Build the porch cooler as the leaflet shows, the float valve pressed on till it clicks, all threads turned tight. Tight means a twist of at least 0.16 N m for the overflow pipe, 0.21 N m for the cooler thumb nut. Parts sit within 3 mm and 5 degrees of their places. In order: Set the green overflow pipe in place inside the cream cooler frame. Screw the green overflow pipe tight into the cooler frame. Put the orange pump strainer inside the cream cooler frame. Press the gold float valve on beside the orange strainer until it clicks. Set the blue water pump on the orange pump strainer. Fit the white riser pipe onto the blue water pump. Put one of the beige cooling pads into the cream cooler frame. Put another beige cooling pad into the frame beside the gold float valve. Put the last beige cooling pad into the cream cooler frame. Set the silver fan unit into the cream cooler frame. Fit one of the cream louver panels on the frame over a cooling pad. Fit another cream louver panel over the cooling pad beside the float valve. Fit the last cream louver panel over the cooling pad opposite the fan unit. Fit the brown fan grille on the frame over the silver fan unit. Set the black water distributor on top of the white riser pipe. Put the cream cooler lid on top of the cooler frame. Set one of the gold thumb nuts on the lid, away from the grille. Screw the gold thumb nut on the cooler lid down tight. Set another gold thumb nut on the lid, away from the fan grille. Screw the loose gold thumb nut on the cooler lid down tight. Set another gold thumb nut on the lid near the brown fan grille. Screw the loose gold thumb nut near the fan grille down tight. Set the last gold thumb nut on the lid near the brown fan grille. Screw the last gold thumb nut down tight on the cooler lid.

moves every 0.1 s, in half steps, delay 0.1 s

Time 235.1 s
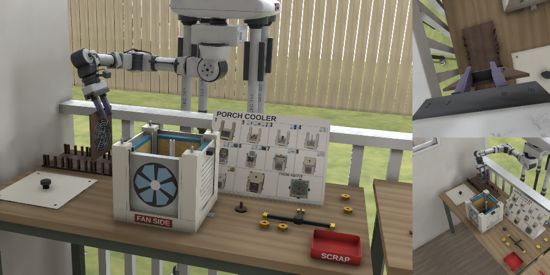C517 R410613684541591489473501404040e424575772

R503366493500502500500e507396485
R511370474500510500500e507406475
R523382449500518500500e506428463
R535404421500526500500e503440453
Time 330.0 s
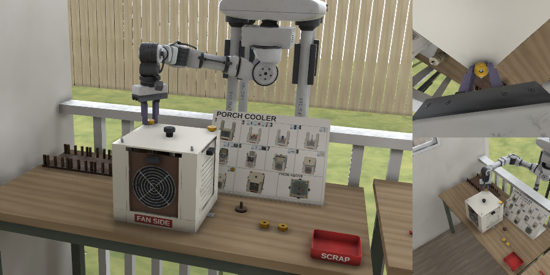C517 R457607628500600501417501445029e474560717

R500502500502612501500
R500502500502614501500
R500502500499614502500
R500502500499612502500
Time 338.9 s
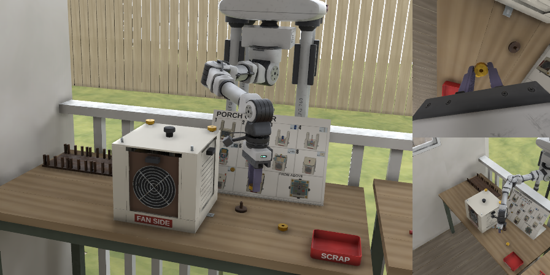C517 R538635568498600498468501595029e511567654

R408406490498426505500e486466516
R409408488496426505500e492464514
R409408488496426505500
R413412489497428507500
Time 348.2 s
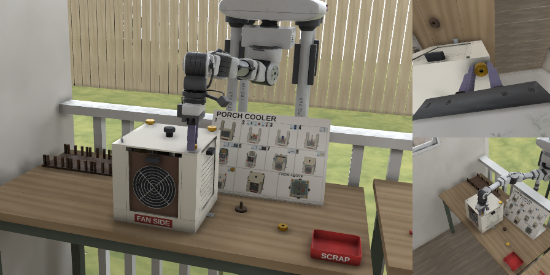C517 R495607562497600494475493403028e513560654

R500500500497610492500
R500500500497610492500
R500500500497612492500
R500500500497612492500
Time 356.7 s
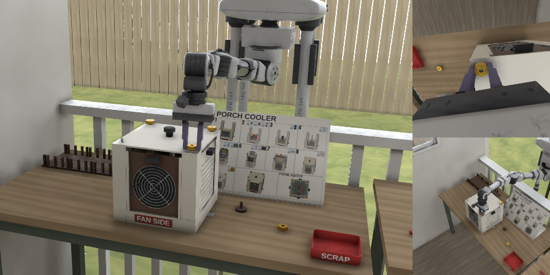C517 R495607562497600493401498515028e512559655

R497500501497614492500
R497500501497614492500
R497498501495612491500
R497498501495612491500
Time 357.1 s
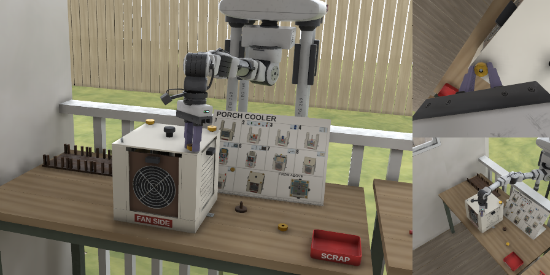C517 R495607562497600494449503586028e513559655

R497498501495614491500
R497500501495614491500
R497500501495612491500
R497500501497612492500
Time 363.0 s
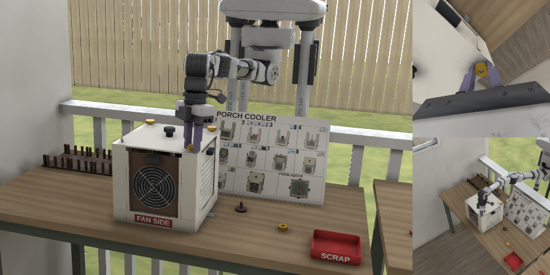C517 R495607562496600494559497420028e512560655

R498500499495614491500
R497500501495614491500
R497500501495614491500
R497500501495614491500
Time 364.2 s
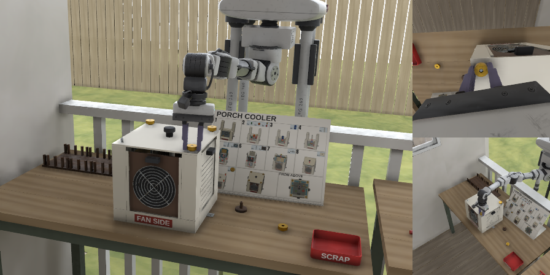C517 R495607562497600493402498519028e512560655

R499498502497614492500
R499498502495614491500
R497498501496614489500
R497498501496614489500
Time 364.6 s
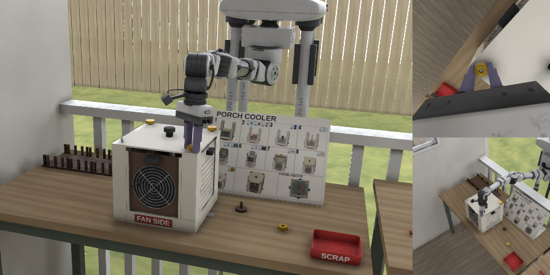C517 R495607562496600494445503584028e512559655

R497498501495614491500
R497498501495612491500
R499498502495612491500
R497498501497614492500
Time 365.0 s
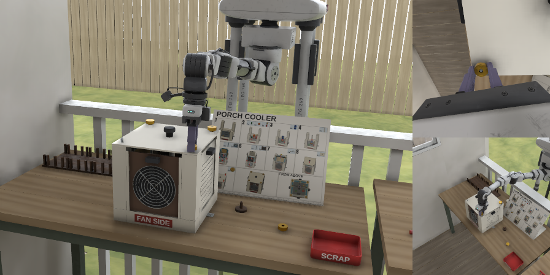C517 R495607562497600494521507597028e512559655

R497498501497608492500
R497498501497570497500
R500498500498530499500
hold
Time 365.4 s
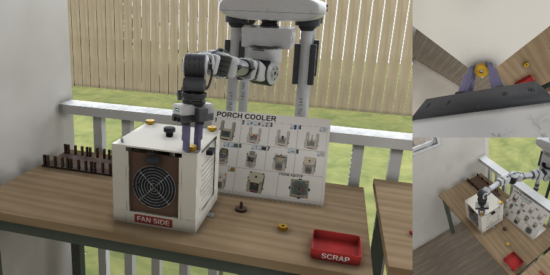C517 R494607563498600494578506562029e512559655

hold
hold
hold
R501498498498530499500
R501500498497554497500
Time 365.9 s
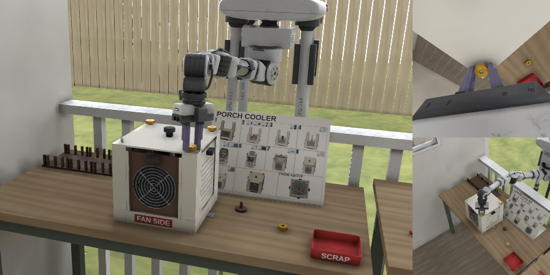C517 R494607563497600494580506559029e512559655

R498500499497546497500
hold
hold
hold
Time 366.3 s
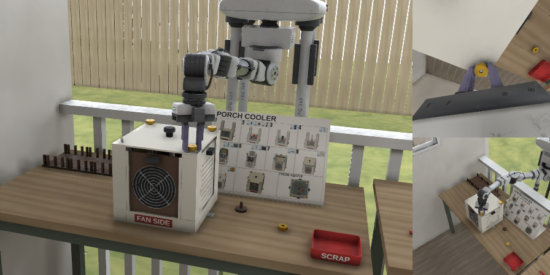C517 R494607562498600493592505538029e512559655

R500500500499502502510
R500500500499502502507
hold
hold
hold
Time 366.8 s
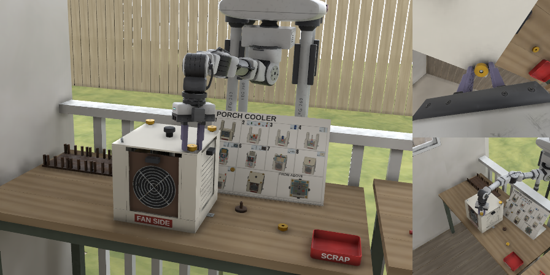C517 R494607562497600493593505537036e512558655

hold
hold
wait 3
R500474500
R503450499500498500500
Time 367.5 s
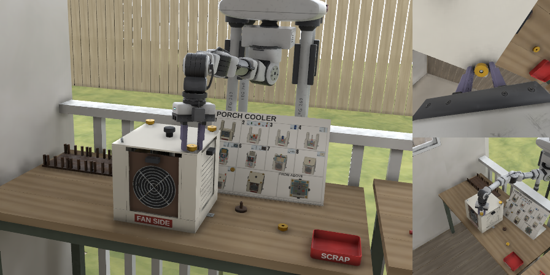C517 R494607562497600493593505537036e512558655

R512440499500494500500
R526456501502486501508
R545488503504474502500
R563522502504462502500
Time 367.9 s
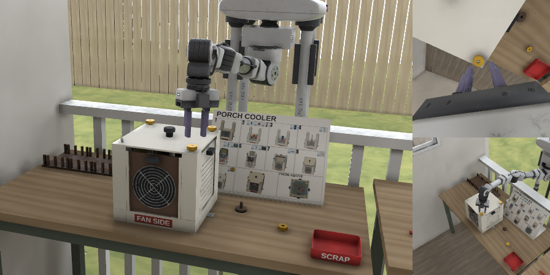C517 R498597562497600494590505543036e515554654

R582554504504452502500
R595572503504444502500
R601580504504440502500
R601580504504440500500
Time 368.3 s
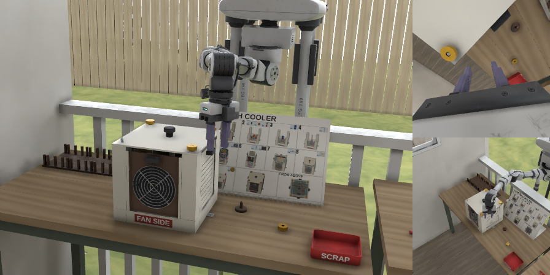C517 R512606563497600495573505568044e511556656

R601580504504440500500
R601580504504440500500
R599580503504440502500
R601580504504440500500
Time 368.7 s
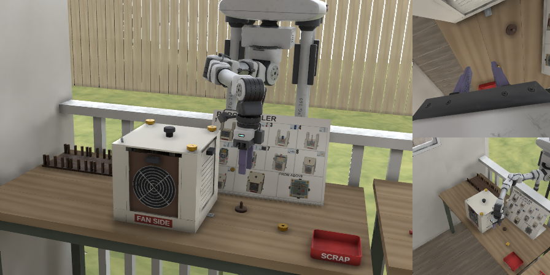C517 R535625564499600498533502594044e513563654

R599578503503442499500
R595576503503444499500
R582574502503450499500
R569574502503460499500
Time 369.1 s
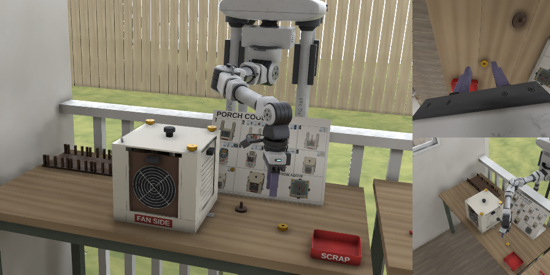C517 R553639564499600500497500600044e520571649

R543572502500474500500
R523566502500486500500
R506546501
R503526499
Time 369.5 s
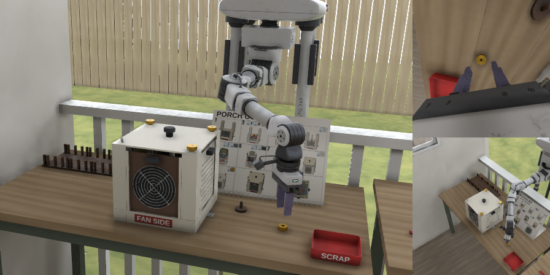C517 R563655565499600501476499597044e526579646

R500512500
R500506500
hold
hold
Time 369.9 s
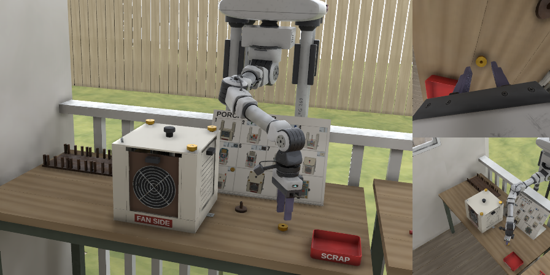C517 R563657565499600501476499597044e527581646

hold
R500518500
R500538500
R500550500
R502546501
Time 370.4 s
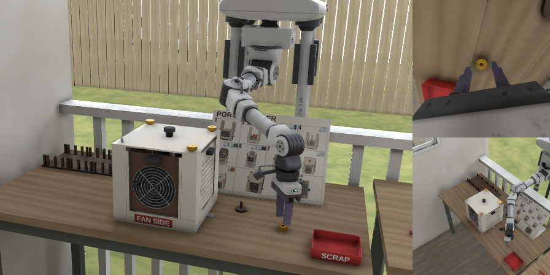C517 R563662565499600501476499597044e527583645

R500534500
R500520500500500500479
R498508499
R500504500
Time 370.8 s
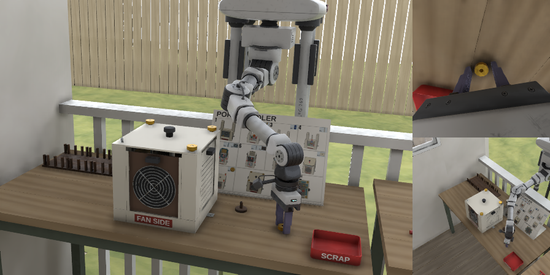C517 R564668565499600501476499597044e529587645

hold
hold
hold
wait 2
R500472500
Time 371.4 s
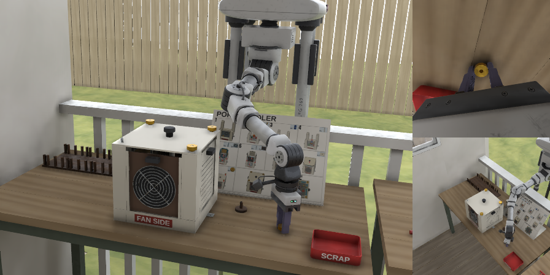C517 R563669565499600501476499597029e529587645

R500442500
R498404499
R499384502
R500368500
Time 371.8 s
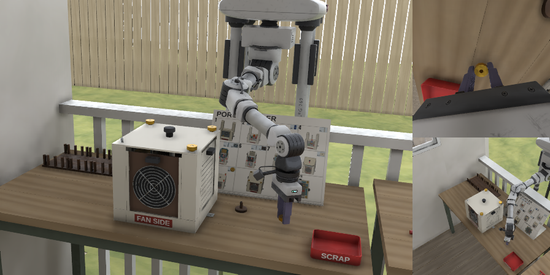C517 R563658565499600501476499597029e527581646

R500368500
R500366500
R502368501
R500372500
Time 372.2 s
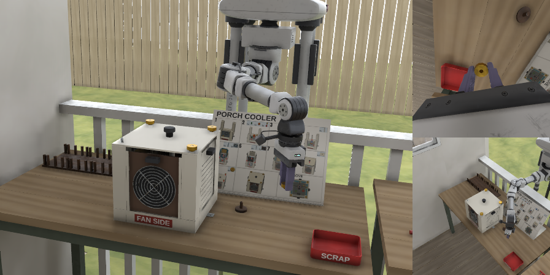C517 R563631565500600501476499597029e525567647

R502382501
R500404500
R500428500
R498462499500500500500
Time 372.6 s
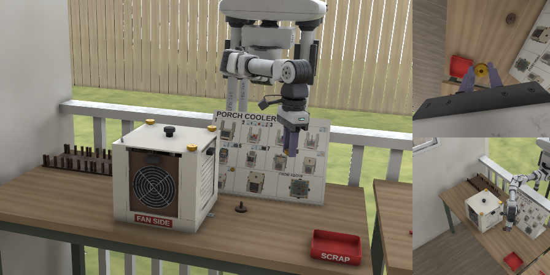C517 R564607565500600501476499597029e527556647

R500486500
hold
hold
B500499500
B500495500
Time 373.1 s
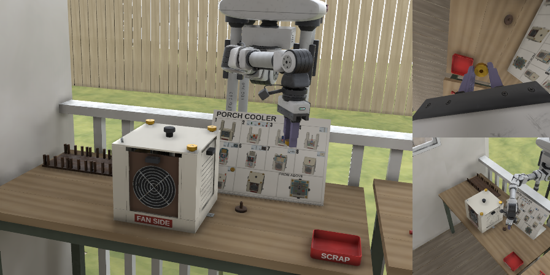C517 R564602565500600501476499597029e528553648

B500490500
B500484500
B500478500
B500473500
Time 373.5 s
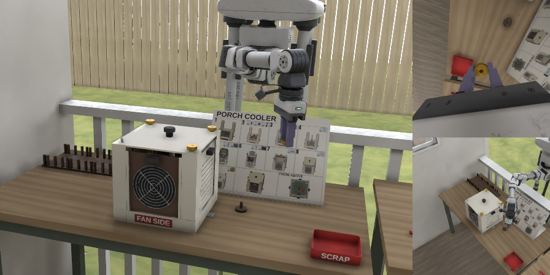C517 R561602566500600501476499597029e525554649

B500469500
B500466500
B500463500
B500459500
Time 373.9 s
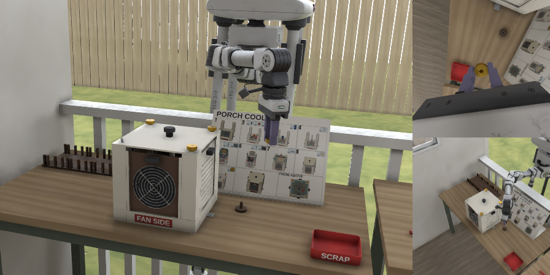C517 R548602569500600501476499597029e513554652

B500457500
B500455500
B500455500
B500455500
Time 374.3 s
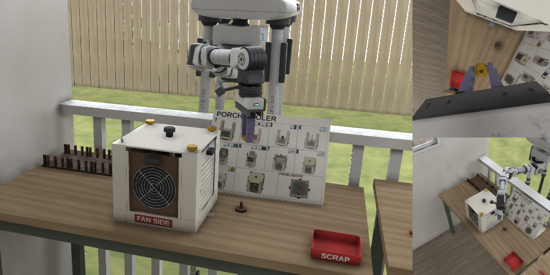C517 R532602574500600501476499597029e496554657

B500455500
B500456500
B500458500
B500462500
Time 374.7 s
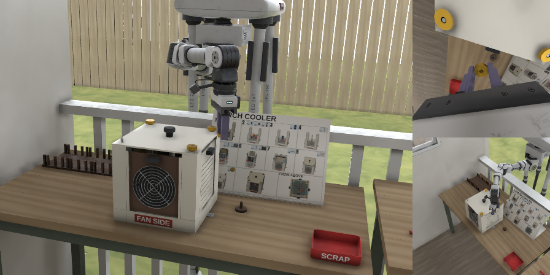C517 R516602578500600501476499597029e478554662

B500465500
B500468500
B500472500
B500477500
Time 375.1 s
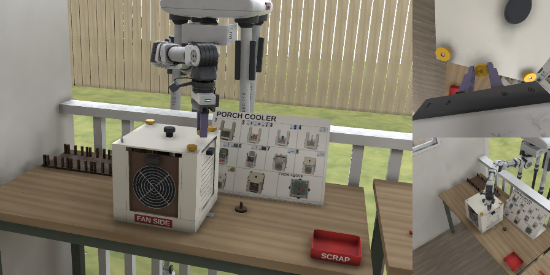C517 R500602583500600501476499597029e464554666

B500483500
R503500499 B500488500
B500494500
hold
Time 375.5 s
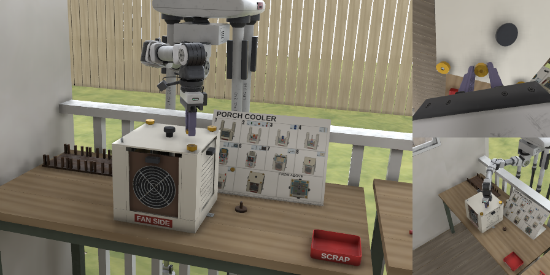C517 R492602585500600501476499597029e457554668

hold
hold
hold
hold
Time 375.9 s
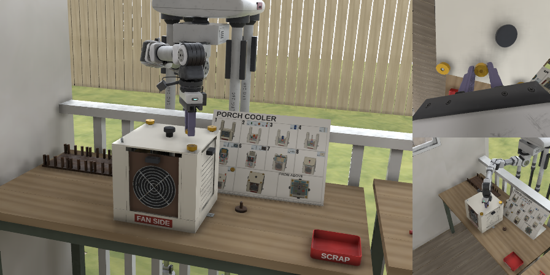C517 R492602585500600501476499597029e456554668

R494488499500494500500
R486476498500486500500
R471476496497474501500
R459484493497462501500
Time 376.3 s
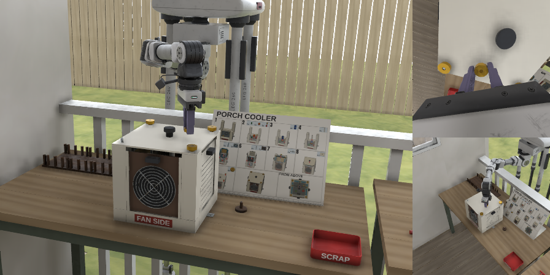C517 R491600585500600501471499596029e456553668

R441488489497448501500
R429486488497438501500
R416484487497426503500
R411482484496418505500
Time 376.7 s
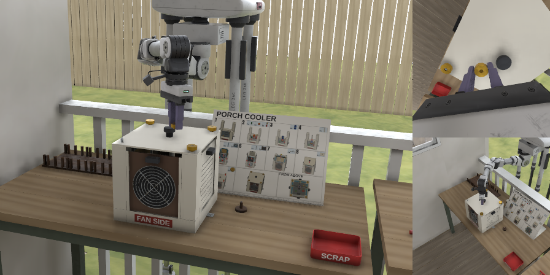C517 R480597583499600499441501581029e453552670

R407484483495416506500
R411484484496418505500
R418484487498424505500
R427486487498432505500
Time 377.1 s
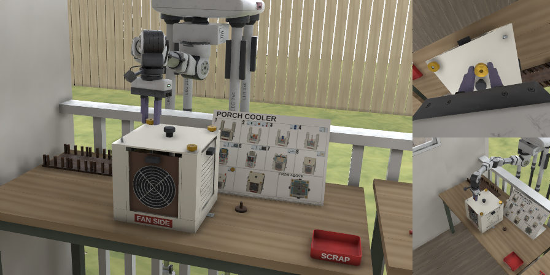C517 R464594580498600496409500542029e451552671

R440488488498442505500
R448492490498450505500
R458494492498460505500
R466500493498468504500
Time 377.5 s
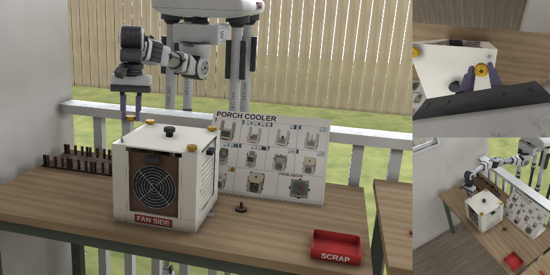C517 R449591578498600494400498498029e452552670

R477512496499478502500
R486524498499486502500
R494524499
R498516499
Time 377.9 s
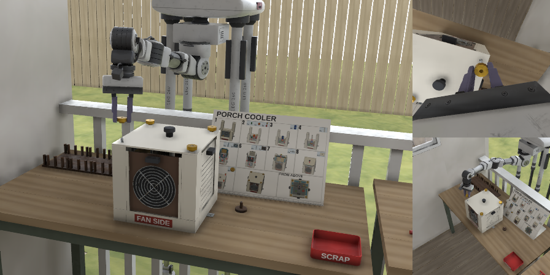C517 R443593577497600492403496477029e452553670

R500508500
R500506500
R500504500
hold
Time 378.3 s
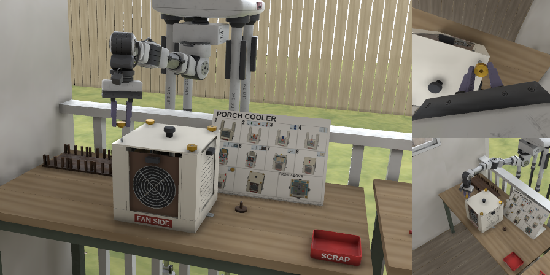C517 R443596577497600492403495476029e450555670

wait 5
R502500501
hold
hold
hold
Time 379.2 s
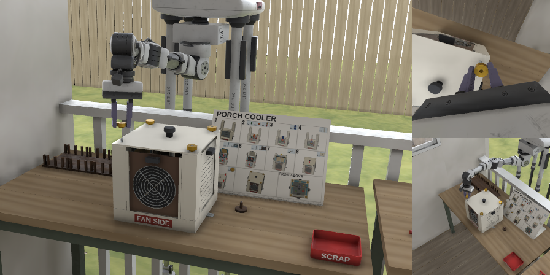C517 R443596577497600492403495476029e450555670

R500516500503500499500
R500532500505500498500
R500538500
R501530498504500500500
R500522500502500501500
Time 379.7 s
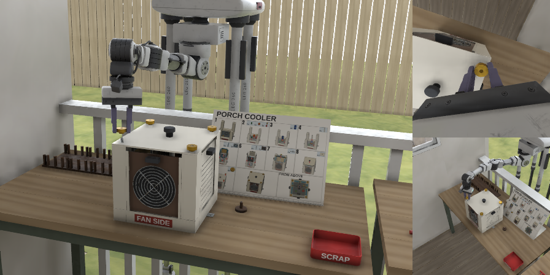C517 R443601577498600494403497476029e451557669

R502520501
R499518502
R499522502
hold
